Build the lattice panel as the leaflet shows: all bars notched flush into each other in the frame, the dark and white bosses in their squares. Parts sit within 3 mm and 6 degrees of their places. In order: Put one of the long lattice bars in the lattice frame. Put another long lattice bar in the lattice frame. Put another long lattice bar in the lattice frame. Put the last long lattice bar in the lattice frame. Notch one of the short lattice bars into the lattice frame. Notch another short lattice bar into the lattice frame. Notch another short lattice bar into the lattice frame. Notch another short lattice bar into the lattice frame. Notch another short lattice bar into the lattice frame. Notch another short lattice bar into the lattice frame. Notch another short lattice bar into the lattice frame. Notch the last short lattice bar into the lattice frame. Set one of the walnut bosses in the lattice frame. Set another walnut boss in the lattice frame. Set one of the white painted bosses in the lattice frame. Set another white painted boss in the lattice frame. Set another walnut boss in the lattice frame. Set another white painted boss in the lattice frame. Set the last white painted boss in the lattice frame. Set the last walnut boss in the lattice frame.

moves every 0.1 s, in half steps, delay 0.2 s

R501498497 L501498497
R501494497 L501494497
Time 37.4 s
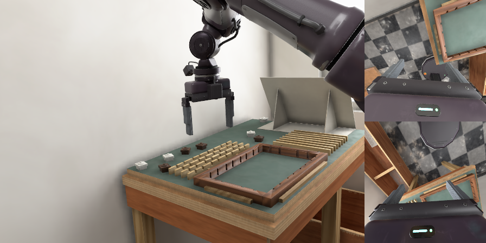C513 R636539467500600500409500458110e705461436 L515554456500600500591500542110e515473381

R501480497e494480502 L501480497e502484506
R501464497e495464504 L501464497e502466506
R501452497e494456502 L501452497e504458505
R501452497e494456500 L501452496e505460507
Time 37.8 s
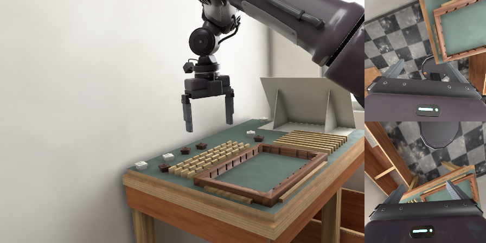C513 R636536468500600500409500458110e705459436 L515551456500600500591500542110e516471381

R501456497e494458502 L501454497e505460507
R501462497e496460506 L499462498e503462508
R499474498e497464510 L499474498e498468507
hold
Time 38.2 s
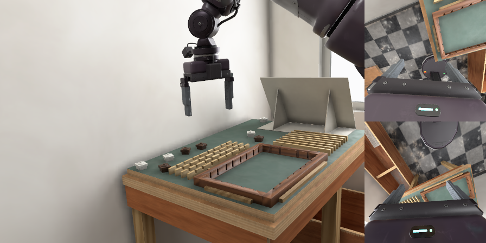C513 R636526467500600500409500458110e705450435 L515541456500600500591500542110e516462381

R501498497 L501498497
hold
hold
R501498497
